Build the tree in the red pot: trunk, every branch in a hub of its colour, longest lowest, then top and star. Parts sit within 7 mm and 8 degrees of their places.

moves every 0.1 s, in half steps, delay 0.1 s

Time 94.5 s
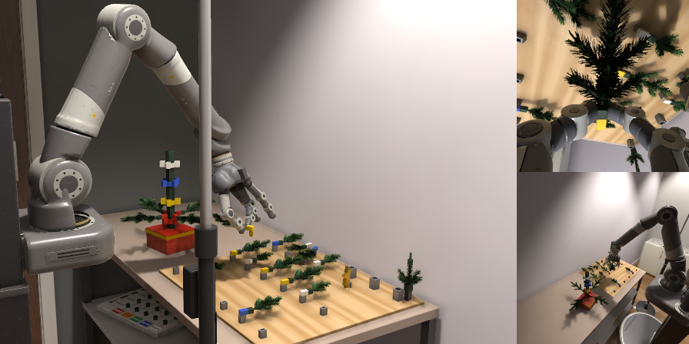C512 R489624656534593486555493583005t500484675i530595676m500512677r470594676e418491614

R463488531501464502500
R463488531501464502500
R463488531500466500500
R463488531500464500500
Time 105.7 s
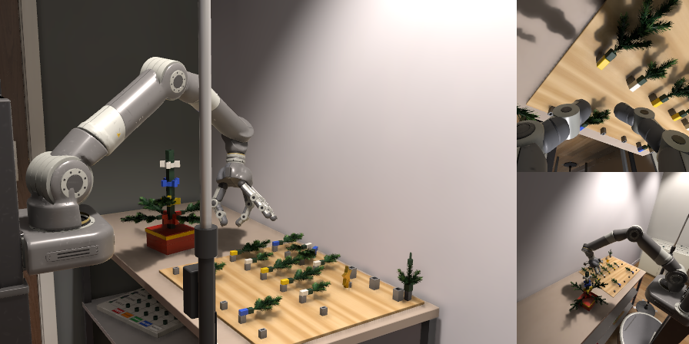C512 R480633696494592461594492467026t500474676i530624657m500523678r470625657e437524649

R514514503500536500500
R515516505500536500500e528530499
R515518505500536500500
R514520503500534500500
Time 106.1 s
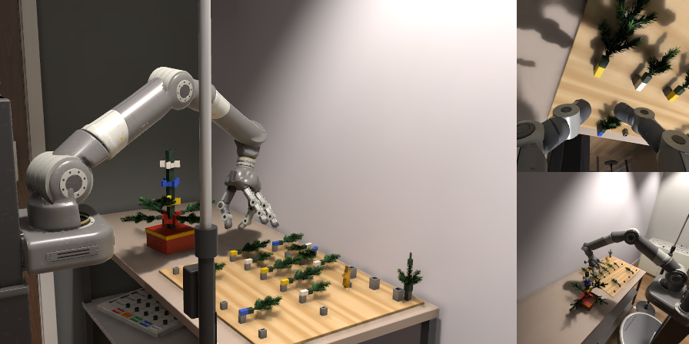C512 R483637697483592464581492442026t500474676i530624657m500523678r470625657e442531650

R511526502501534502500
R511538502501530502500
R511546502500524500500
R506546501500516500500
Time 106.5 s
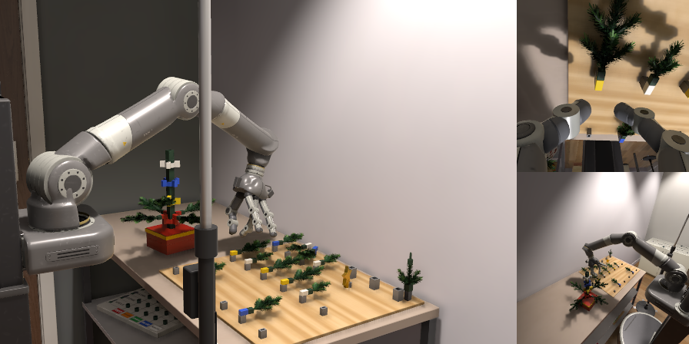C512 R486643698474592469563492423026t500474676i530624657m500523678r470625657e447537650

R503540501
R502522499
hold
R500498500
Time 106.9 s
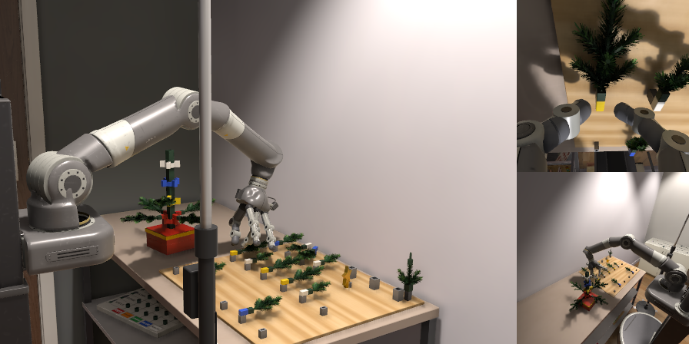C512 R486651698471591471557492418026t500474676i530624657m500523678r470625657e449543651

hold
R500502500
R497514499
R497526499502502499500t500505500m500496500
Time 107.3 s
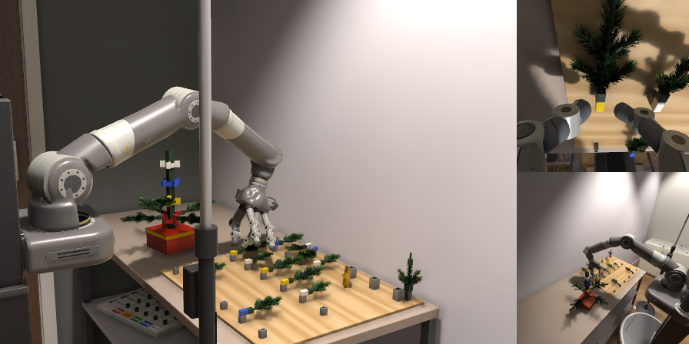C512 R487651699472592471557492419026t500474676i530624657m500523678r470625657e449543651

R500530500t500506500m500495500
R499526498t500506500m500495500
R499516498t500506500m500495500
Rt500506500m500495500
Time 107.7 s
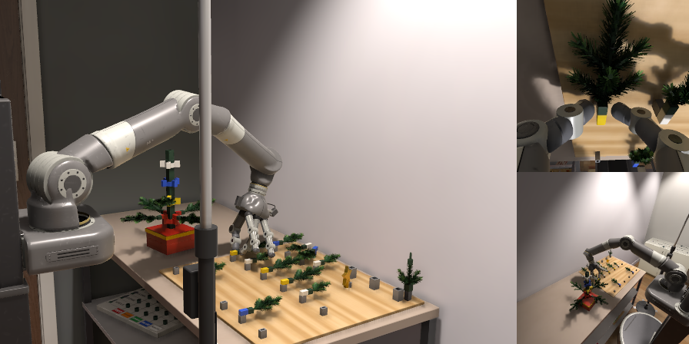C512 R486657698472592472557492418017t500479676i530624657m500519678r470625657e450545652

Rt500506500m500495500
Rt500506500m500495500
Rt500504498i500500501m500494497r500499501
R500496500t500511495i500497503m500482492r500494505
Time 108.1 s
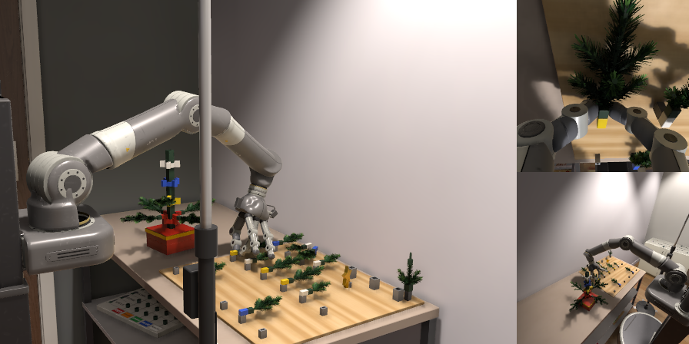C512 R486658698472592472557492418009t500484677i530624657m500516679r470625657e450546652

R500484500t500518490i500493506m500472485r500493506
R502468499t500520490i500493506m500470484r500492506
R502450499t500520490i500492506m500469484r500492506
R501438502i500492506r500492506
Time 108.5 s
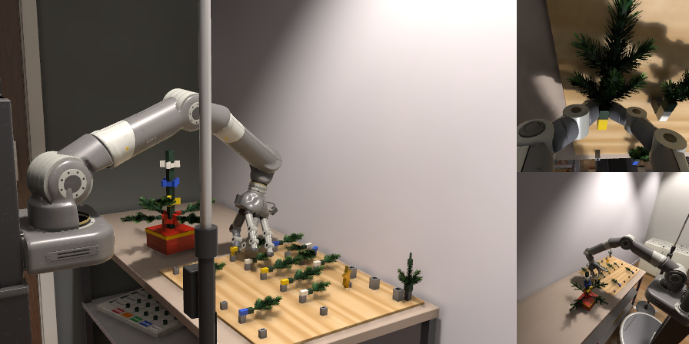C512 R486654698472592472557492418005t500485675i530619662m500514677r470618662e450543651

R500444500i500492506r500492505
R500458500i500492505r500492505
R500478500i500492505r500492505
Ri500492505r500492505
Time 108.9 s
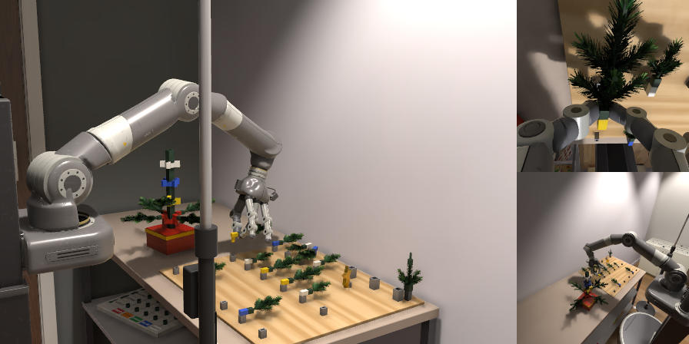C512 R486643698472592472557492418005t500485675i530610668m500514677r470608669e447537650

R500500500i500492505r500492505
R500500500i500493504r500492504
R498498501500498500500
R493488512501494497500
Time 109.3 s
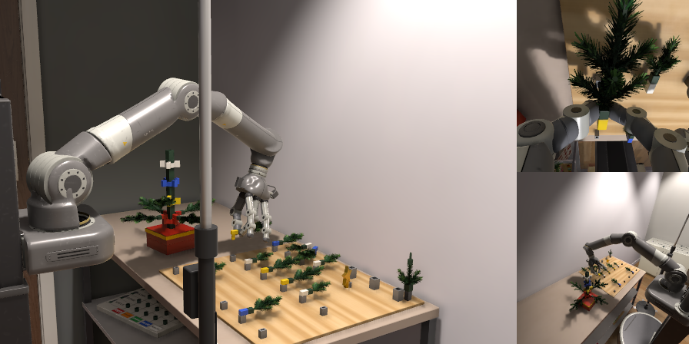C512 R486642699472592472557492418005t500485675i530601674m500514677r470599674e447537650

R486474526503488493500i500498501r500497501
R475456542508478490500
R466442558509472487500
R462438563510470486500e459460507
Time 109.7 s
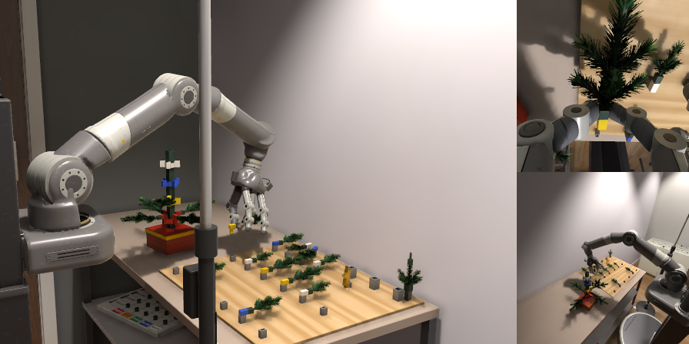C512 R483636704479594473564492424005t500485675i530598675m500514677r470595676e443532651

R460440564511468488500
R461438561511468491500
R456438561512468492500
R454442561512466492500
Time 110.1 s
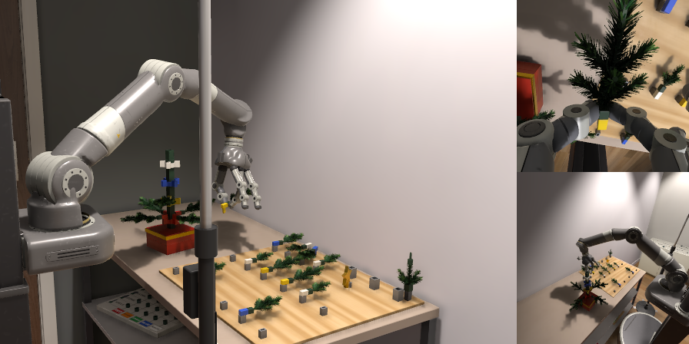C512 R475622718494597477580491441005t500485675i530598676m500514677r470594676e433524653

R454444558510466494500
R452444559509466496500
R451448557509466496500
R448450555508466497500
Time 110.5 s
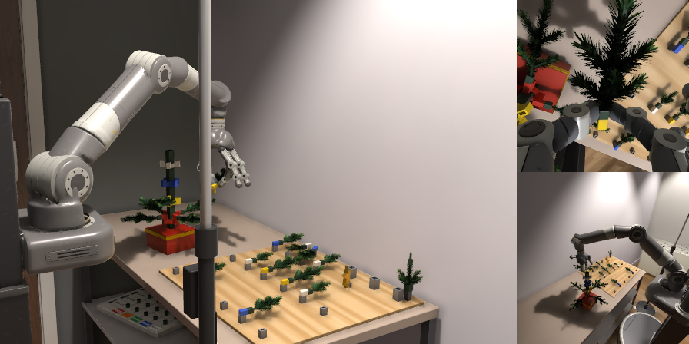C512 R465609732504599485593491464005t500485675i530598676m500514677r470594676e425519654

R445452552506466498500
R442460550502464499500
R439466546500464500500
R433472541497466499500
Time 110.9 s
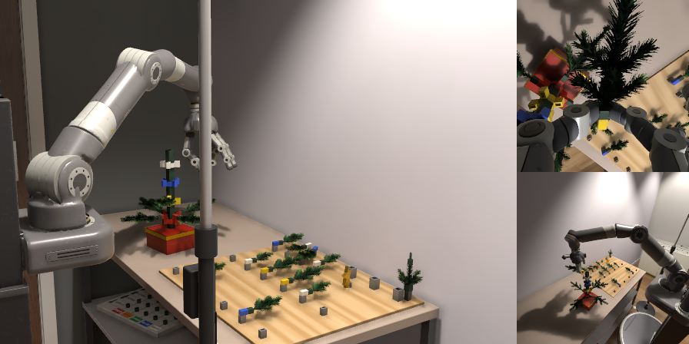C512 R452599744509599490599490490005t500485675i530598676m500514677r470594676e418518657

R432476534493466500500
R430484528490466499500
R429494522486466497500
R432498516486468497500
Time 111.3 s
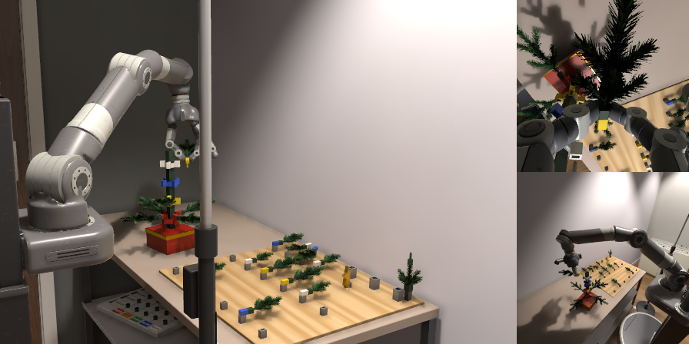C512 R437594752512599488598490517005t500485675i530598676m500514677r470594676e410522663

R437502510488468496500
R446502504488466496500
R448504500490466495500
R452506495490466495500
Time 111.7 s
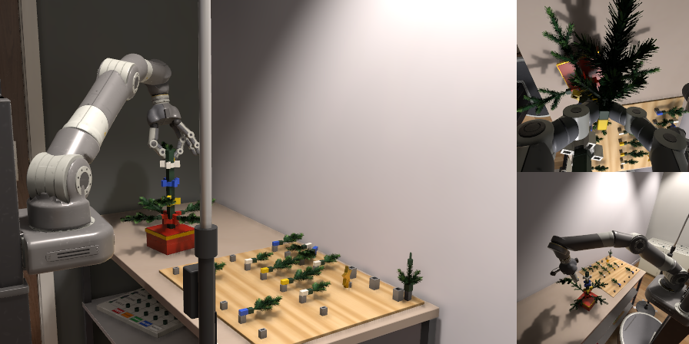C512 R423594754519597483590490543005t500485675i530598676m500514677r470594676e401525668

R460506490492466495500
R467508486495466496500e493470481
R472508482495464496500
R477510479496464498500
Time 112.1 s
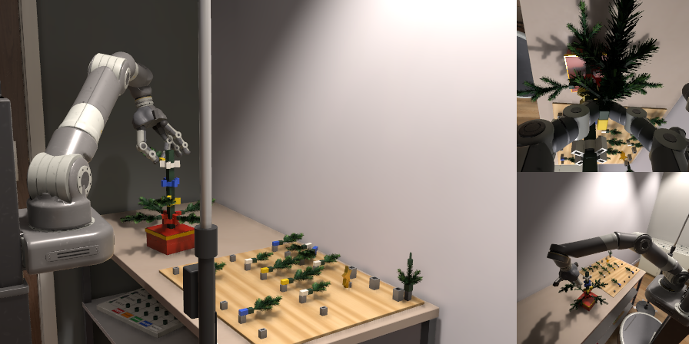C512 R414595753528595483574490566005t500485675i530598676m500514677r470594676e397521666

R478512476499466498500
R484512472499466498500
R489512469499464498500
R493514467500464500500
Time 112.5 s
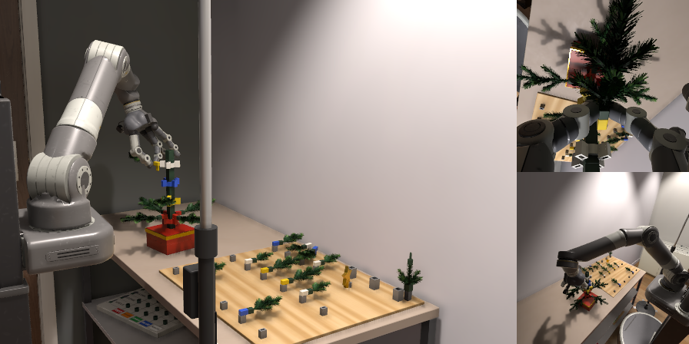C512 R409598748534594490553490584005t500485675i530598676m500514677r470594676e396512659

R496514464500466500500
R501516464500466500500
R503520467498466501500
R506524468498470501500
